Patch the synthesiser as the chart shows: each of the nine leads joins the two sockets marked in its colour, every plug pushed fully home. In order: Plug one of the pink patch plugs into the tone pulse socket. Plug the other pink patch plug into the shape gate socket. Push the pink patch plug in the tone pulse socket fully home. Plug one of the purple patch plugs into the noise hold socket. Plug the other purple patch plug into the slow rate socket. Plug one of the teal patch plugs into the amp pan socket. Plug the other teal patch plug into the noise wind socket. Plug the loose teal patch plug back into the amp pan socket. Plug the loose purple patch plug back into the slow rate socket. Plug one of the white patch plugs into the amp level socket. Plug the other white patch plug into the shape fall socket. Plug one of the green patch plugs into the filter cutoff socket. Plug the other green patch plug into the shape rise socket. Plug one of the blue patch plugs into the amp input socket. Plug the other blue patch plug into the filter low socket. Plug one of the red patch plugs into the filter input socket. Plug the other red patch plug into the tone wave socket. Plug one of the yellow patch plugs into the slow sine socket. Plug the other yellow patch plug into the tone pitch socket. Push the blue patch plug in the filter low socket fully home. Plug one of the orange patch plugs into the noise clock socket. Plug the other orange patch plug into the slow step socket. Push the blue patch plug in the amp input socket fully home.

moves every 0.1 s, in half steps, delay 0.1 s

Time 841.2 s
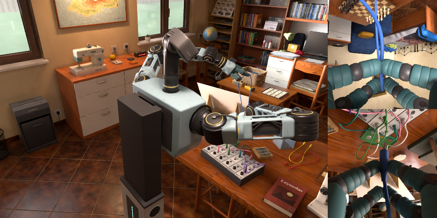C529 R607674520499576564402488513005t519492631i519513631m481505630r481495630e614608412 L610616544586550488513500599000t519504609i519493610m481494629r481507629e493596582

B501499502
B500499502
hold
hold
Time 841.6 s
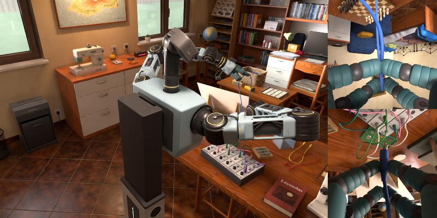C529 R607674520499576565401488512005t519492631i519513631m481505630r481495630e615608412 L610616545586550489513500599000t519504609i519493610m481494629r481507629e493596582

B500499500
B502494506
B508483520
B514470536
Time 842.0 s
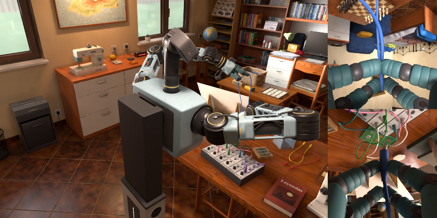C529 R607674521499576564401489511005t519492631i519513631m481505630r481495630e616608412 L609615545586550490511500599000t519504609i519493610m481494629r481507629e493596581

B518460546
B518459546
B514468537
B507483520
